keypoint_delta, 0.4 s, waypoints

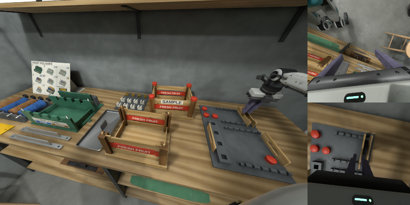R 592 435 489, 4 98 18, 98 0 -18, 19. L -463 229 77, 0 100 0, -94 0 -34, 128. Base. Camera 527, 0 60 80, 100 0 0

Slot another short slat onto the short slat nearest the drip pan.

R512502501501500503501500501 L500500500 B500500500
